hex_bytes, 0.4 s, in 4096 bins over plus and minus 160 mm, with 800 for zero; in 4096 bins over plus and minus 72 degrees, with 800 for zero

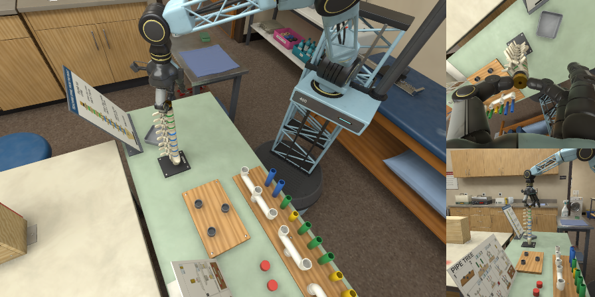R -156 556 638, 0 100 0, 13 0 99, 23, tips 0 -25 157, 30 100 174, 0 21 159, -30 100 174. Base. Camera 934, 6 78 62, 100 -8 0

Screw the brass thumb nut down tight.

8027FC7F4800800800CEB80079D80E80080080080087F821800800800800800800
